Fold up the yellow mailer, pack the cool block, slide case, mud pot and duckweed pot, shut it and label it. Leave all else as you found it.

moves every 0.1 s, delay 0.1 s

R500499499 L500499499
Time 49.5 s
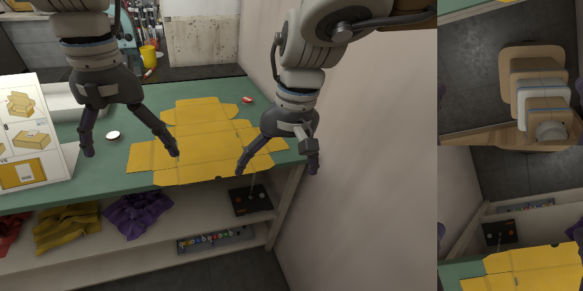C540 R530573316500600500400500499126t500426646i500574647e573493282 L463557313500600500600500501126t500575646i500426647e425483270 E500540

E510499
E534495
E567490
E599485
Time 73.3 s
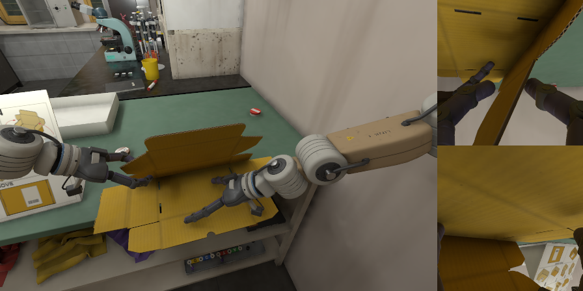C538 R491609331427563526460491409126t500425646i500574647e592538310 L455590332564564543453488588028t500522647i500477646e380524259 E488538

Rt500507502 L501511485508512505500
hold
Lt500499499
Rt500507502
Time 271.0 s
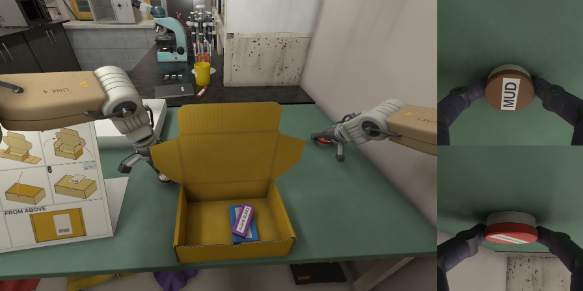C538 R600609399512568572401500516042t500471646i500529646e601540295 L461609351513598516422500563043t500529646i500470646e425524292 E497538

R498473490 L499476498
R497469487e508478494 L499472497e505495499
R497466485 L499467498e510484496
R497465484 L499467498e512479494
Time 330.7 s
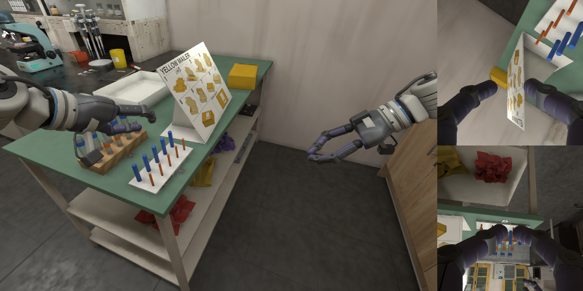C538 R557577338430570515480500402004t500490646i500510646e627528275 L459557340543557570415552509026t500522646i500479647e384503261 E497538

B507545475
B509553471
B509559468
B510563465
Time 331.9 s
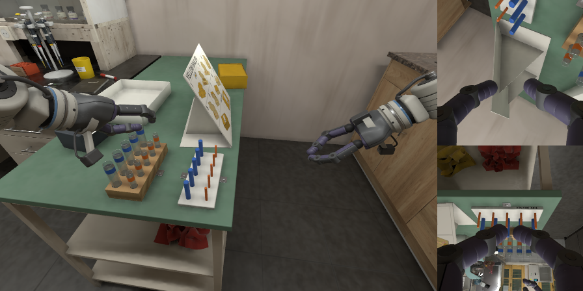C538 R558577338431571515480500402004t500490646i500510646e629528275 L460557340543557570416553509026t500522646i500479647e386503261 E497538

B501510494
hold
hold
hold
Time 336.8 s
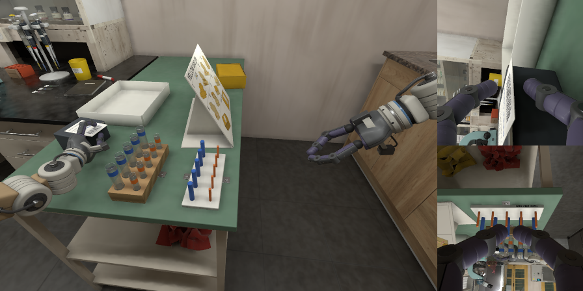C538 R558577338431571515480500402004t500490646i500510646e627528274 L396596390489508599520598494026t500522646i500479647e386559276 E497538

Lt500496500i500505500
Lt500496500i500505500
L500498499t500496500i500505500
Lt500496500i500505500
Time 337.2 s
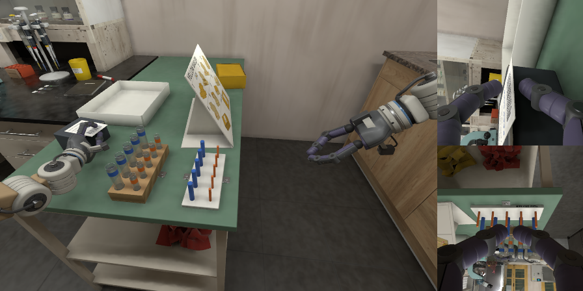C538 R558577338431571515480500402004t500490646i500510646e627528274 L396596390489508599520598494014t500516646i500485647e386559276 E497538

Lt500496500i500505500
Lt500496500i500505500
Lt500496500i500505500
Lt500496500i500505500
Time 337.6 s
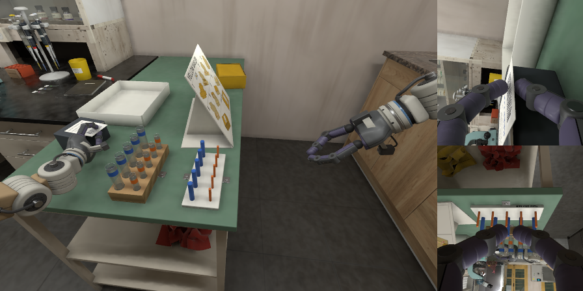C538 R558577338431571515480500402004t500490646i500510646e627528274 L396596390489508599520598494004t500511646i500491647e386559276 E497538

Lt500496500i500504500
Lt500496500
Lt500499499i500504498
Lt500496498i500509496
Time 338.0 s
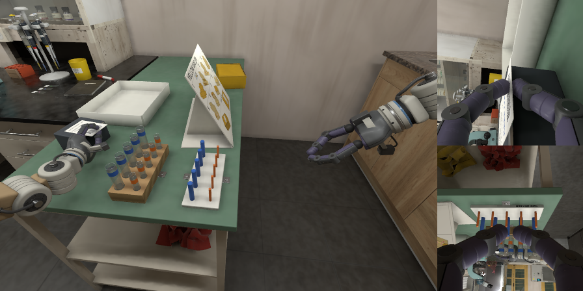C538 R558577338431571515480500402004t500490646i500510646e627528274 L396596390489508599520598494000t500508646i500493648e386559276 E497538

Li500510495
Lt500494497i500509496
hold
hold
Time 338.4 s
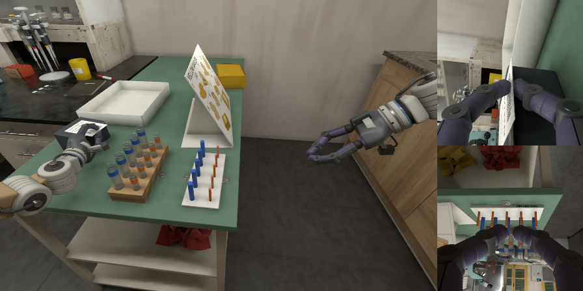C538 R558577338431571515480500402004t500490646i500510646e627528274 L396596390489508599520598494000t500508646i500494647e386559276 E497538

Lt500495498
hold
L502496498
L504493497
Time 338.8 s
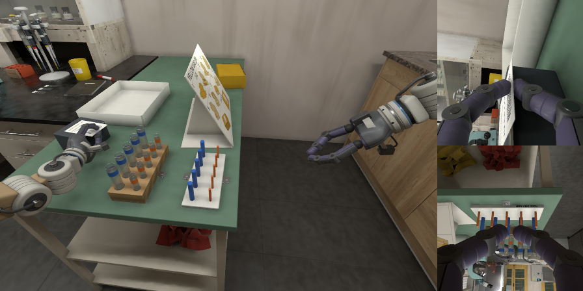C538 R558577338431571515480500402004t500490646i500510646e628528274 L396595390489508599520598494000t500508646i500494647e386559276 E497538

L507488496
L510483495
L509476496t500496498i500506497
L509468497t500497499i500504498
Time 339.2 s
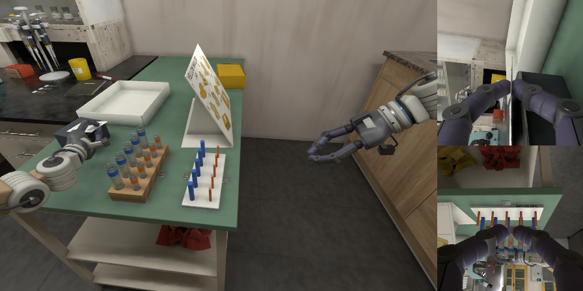C538 R558577338431571515480500402004t500490646i500510646e627528274 L399590389489508599520598494000t500508646i500495647e384556275 E497538

L509463496e493480498
L511462495500501500500e493480497
R495498501498503500500 L517463490500504499500e491480493
R487497506494507500500 L524468483499509498500e488482489
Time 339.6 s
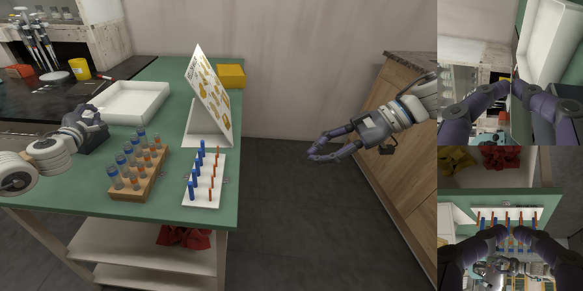C538 R557577338431571515479500402004t500490646i500510646e627528274 L403575388490508599520598494000t500508646i500494647e380548273 E497538

R481496510492510501500 L530474477498512498500e487485486
R479496511491512501500 L535480473497515498500e488487487
R479495511491512500500 L538483471497517497500i500505498
R479495511491512500500 L539484470497518497500t500496498i500506497
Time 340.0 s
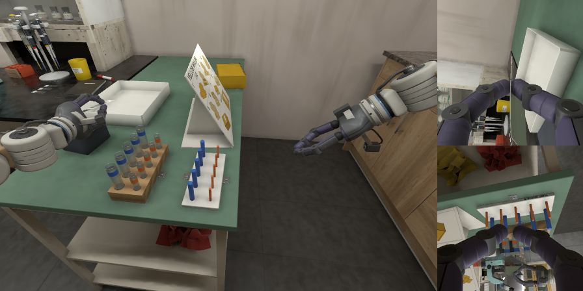C538 R550576343433572516464487407004t500490646i500510646e623527280 L418565378509512599521597487000t500508646i500494647e374541267 E497538

R479496511491512501500 L540485470497518497500i500507497
R479496511491512501500 L541487471497518497500t500495498i500508497
R480496511491511501500 L542491473497517497500
R480495511491511501500 L543493475497517497500
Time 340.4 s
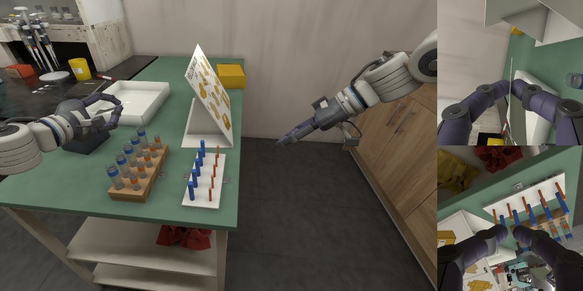C538 R539574349435574517447472420004t500490646i500510646e612526288 L439559364537515592521595476000t500508646i500495647e370538261 E497538

R480495511491512501500 L545496475497517497500
R480495511492512500500 L545499476497516497500
R480496511492511500500 L545501477497516497500t500496498i500506497
R480496510491511501500e483498509 L545501478498517498500i500505498e512493515
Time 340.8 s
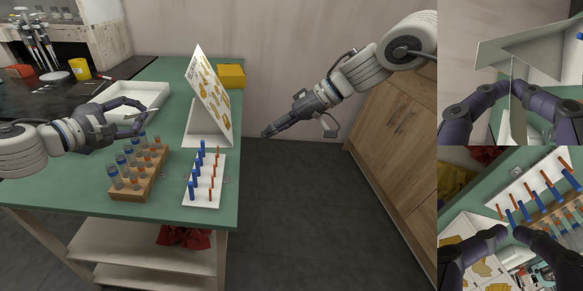C538 R530573355438576517435462434004t500490646i500510646e602524294 L459559353559517579518593467000t500508646i500495647e372538264 E497538

R480496511491512501500e469495511 L547501477498517498500t500497498i500504498e514492517
R480495512491512500500 L547501477497516497500t500497499e514498518
R479495511491512501500 L545502478497516497500e516502519
R479496511491512501500 L546502478497516497500
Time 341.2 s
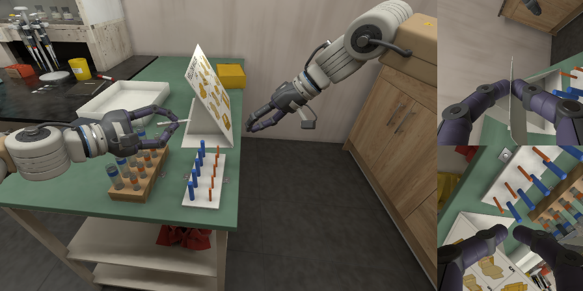C538 R522572359440578517426454451004t500490646i500510646e592522297 L477560345575517564513591461000t500508645i500495647e377535269 E497538

R485496508493509500500 L536500483498512498500
R494497502 L516499491500506499500
L504499496500502500500
hold
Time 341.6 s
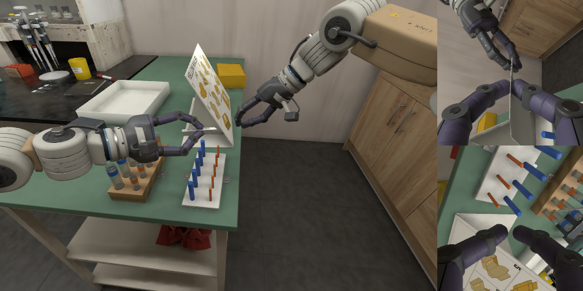C538 R517571362441579517422450463004t500490646i500510646e580520299 L489560339584516553510590457000t500508646i500494647e382536275 E497538

hold
hold
hold
R501500497 L500499500
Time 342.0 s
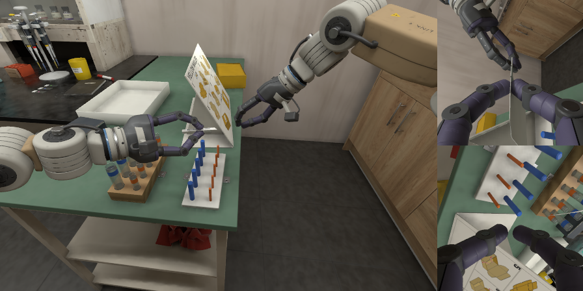C538 R517571363441579517422450462004t500490646i500510646e580520299 L489560339584516552509590457000t500508646i500494647e382536275 E497538

hold
hold
R501499498
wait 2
B499495505
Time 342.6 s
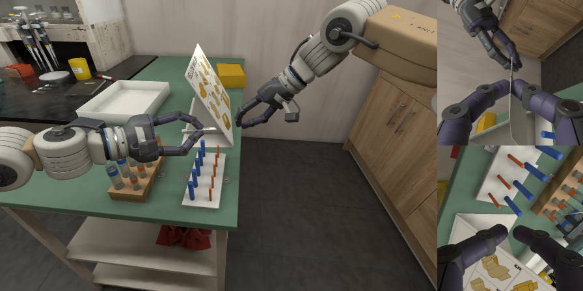C538 R517571362441579517422450462004t500490646i500510646e580520299 L489561339584516552509590457000t500508646i500494647e382536275 E497538

B498484513
B496473522
B494462531
B494453538
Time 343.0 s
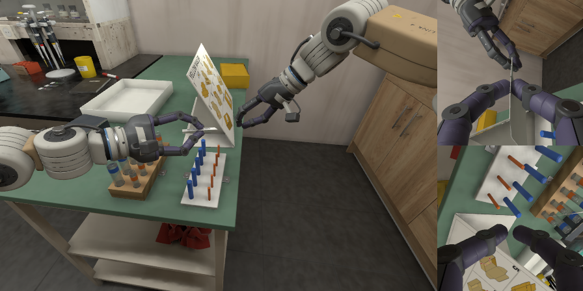C538 R518571362441579517422450463004t500490646i500510646e583520299 L490561339584516552509590457000t500508646i500494647e385536273 E497538

B493446544
B492441549
B492437552
B493435554
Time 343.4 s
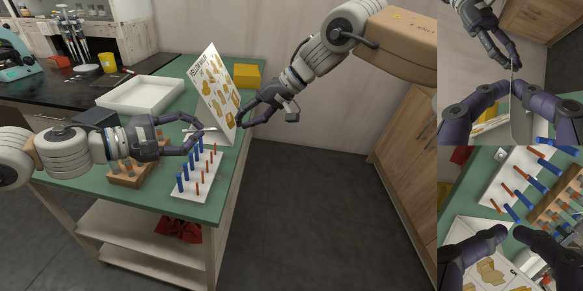C538 R518571362441579517422450462004t500490646i500510646e583520300 L489560339584516552510590457000t500508646i500494647e385536273 E497538

B493436552
B492440549
B492443547
B494452539
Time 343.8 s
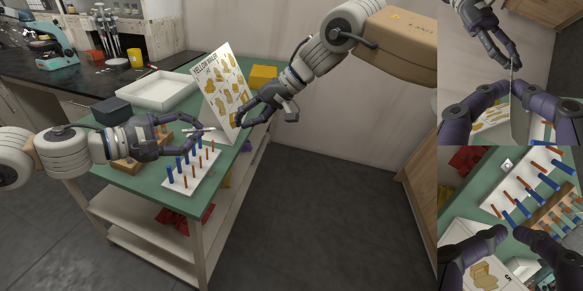C538 R517571362441579517422450462004t500490646i500510646e581520300 L489561339584517552509590457000t500508646i500494647e384536273 E497538

B495460532
B495470525
B497481515
B499492506
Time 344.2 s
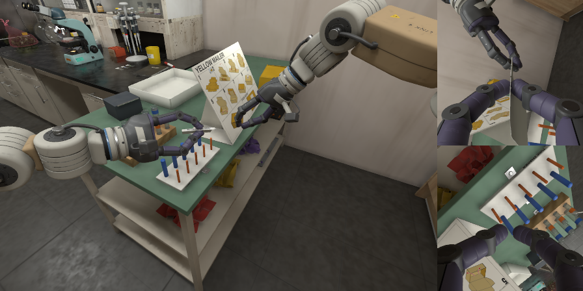C538 R517571362441579517422450462004t500490646i500510646e580520299 L489561339583517552509590457000t500508646i500494647e382536275 E497538

B501497502
B502496502
B503493503
B504489504
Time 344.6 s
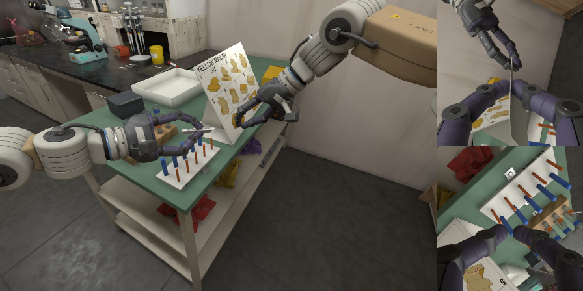C538 R518571362441579517422450462004t500490646i500510646e581520299 L489561339584516552510590457000t500508646i500494647e383536275 E497538

B506485506
B507482508
B508479510
B510477511
